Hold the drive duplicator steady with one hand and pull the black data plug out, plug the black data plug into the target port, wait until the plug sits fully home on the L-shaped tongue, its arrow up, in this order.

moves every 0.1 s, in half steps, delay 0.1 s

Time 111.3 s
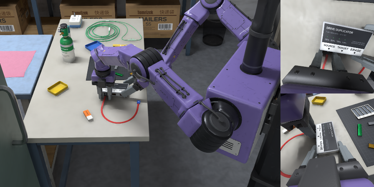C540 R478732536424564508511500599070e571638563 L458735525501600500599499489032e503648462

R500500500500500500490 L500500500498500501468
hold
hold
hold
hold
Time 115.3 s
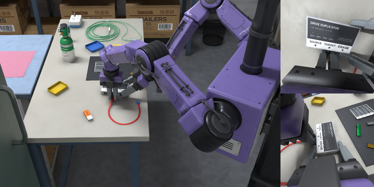C540 R478732537424564509512499599070e571638562 L467735525500600498599499489013e507642463

R497500481498488501500 L503500519
L504500516
L504500516504500500500
hold
R499500485497492499500 L503500510
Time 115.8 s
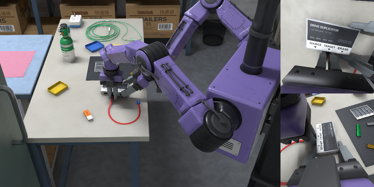C540 R478732537424564510511499599070e571637562 L467735525500600497599500489013e507643464

R499500489497496499500 L504500503
R501500493498498501500 L503500496
R501500497498500501500 L502500495
L502500495
R501500502
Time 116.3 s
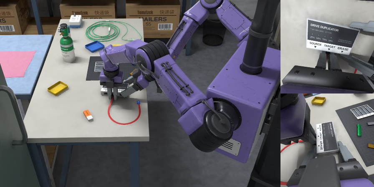C540 R478732536424564509511500599070e571637562 L467735525500600500599500489013e507641463

hold
hold
R501500502500502500524 L501500497500500500519
hold
hold
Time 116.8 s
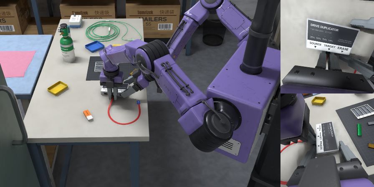C540 R478732537424564509511500599092e571638563 L467736525500600500599500489027e507641463

R500500500
R506494499 L500492500
R518484500 L499480498
R541460496 L499452494
R564430493e565440506 L499420489
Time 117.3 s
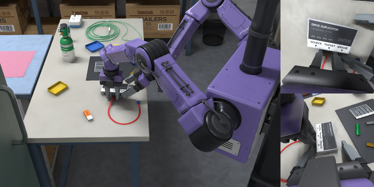C540 R480731537424564509512500599094e572636563 L467733524500600500599500489032e508640462

R572414491e579428503 L500404487
R566416492e578432497 L501410488
R549434494e561446490 L502432490
R530456497e544464490 L497456495
R515476499 L498476496
